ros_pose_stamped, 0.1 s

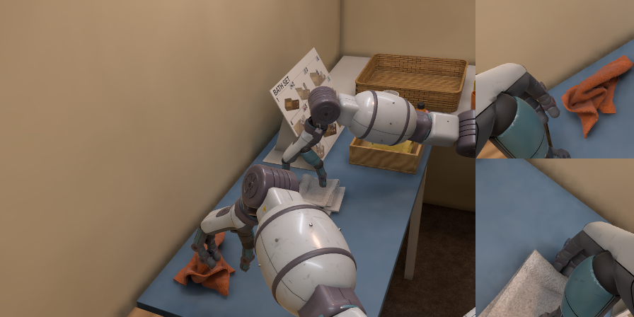R 724 -277 848, -32 1 -95, 95 0 -32, 67, tips 21 14 153, 30 102 154, 6 101 155. L 759 193 940, 0 0 -100, -100 0 0, 52, tips 21 -22 153, 30 -94 155, 6 -94 155. Camera 343 943 1693, 38 -77 -50, -91 -40 -8
right_pose: {position: {x: 0.7242, y: -0.2767, z: 0.8482}, orientation: {x: -0.698, y: -0.698, z: 0.110, w: 0.117}}
right_gripper: {position: 0.0666}
right_thumb: {thumb_x: 0.0212, thumb_y: 0.0145, thumb_z: 0.1534}
right_index: {index_x: 0.0299, index_y: 0.1015, index_z: 0.1545}
right_middle: {middle_x: 0.0055, middle_y: 0.1014, middle_z: 0.1545}
left_pose: {position: {x: 0.7590, y: 0.1932, z: 0.9401}, orientation: {x: 0.708, y: -0.706, z: -0.003, w: 0.000}}
left_gripper: {position: 0.0516}
left_thumb: {thumb_x: 0.0208, thumb_y: -0.0221, thumb_z: 0.1533}
left_index: {index_x: 0.0297, index_y: -0.0940, index_z: 0.1550}
left_middle: {middle_x: 0.0058, middle_y: -0.0941, middle_z: 0.1545}

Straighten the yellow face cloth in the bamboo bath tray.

right_pose: {position: {x: 0.7192, y: -0.2766, z: 0.8482}, orientation: {x: -0.698, y: -0.698, z: 0.110, w: 0.117}}
right_gripper: {position: 0.0668}
right_thumb: {thumb_x: 0.0214, thumb_y: 0.0141, thumb_z: 0.1535}
right_index: {index_x: 0.0299, index_y: 0.1013, index_z: 0.1544}
right_middle: {middle_x: 0.0056, middle_y: 0.1015, middle_z: 0.1542}
left_pose: {position: {x: 0.7590, y: 0.1932, z: 0.9402}, orientation: {x: 0.708, y: -0.706, z: -0.003, w: 0.000}}
left_gripper: {position: 0.0518}
left_thumb: {thumb_x: 0.0210, thumb_y: -0.0218, thumb_z: 0.1533}
left_index: {index_x: 0.0297, index_y: -0.0941, index_z: 0.1549}
left_middle: {middle_x: 0.0059, middle_y: -0.0940, middle_z: 0.1545}
